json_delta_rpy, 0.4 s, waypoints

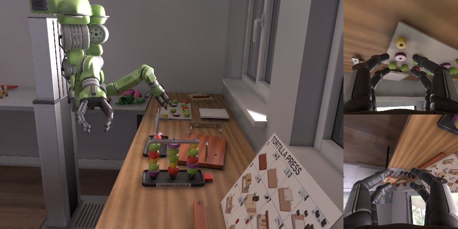R 273 -609 247, 26 -64 -72, 93 38 0, 44, tips 18 -30 147, 18 30 147, -18 30 146, -18 -30 147. L 479 273 92, 49 20 -85, -38 93 0, 50, tips 19 33 147, 18 -33 146, -18 -33 147, -18 32 147. Base. Camera 537 -1549 585, -1 96 -29, 100 2 2

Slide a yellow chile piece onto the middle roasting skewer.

{"right": {"thumb": {"thumb_x": 0.0, "thumb_y": -0.1, "thumb_z": 0.0}, "index": {"index_x": 0.0, "index_y": -0.5, "index_z": -0.1}, "middle": {"middle_x": 0.0, "middle_y": 0.0, "middle_z": -0.1}, "ring": {"ring_x": 0.0, "ring_y": -0.1, "ring_z": -0.1}}, "left": {"position": {"x": 5.5, "y": 2.8, "z": -20.7}, "rotation": {"roll": 0.5, "pitch": 0.0, "yaw": 0.5}, "grip": 0.34, "thumb": {"thumb_x": 0.0, "thumb_y": -3.8, "thumb_z": -0.5}, "index": {"index_x": 0.0, "index_y": 5.7, "index_z": -0.5}, "middle": {"middle_x": 0.0, "middle_y": 5.7, "middle_z": -0.5}, "ring": {"ring_x": 0.0, "ring_y": -5.7, "ring_z": -0.5}}}
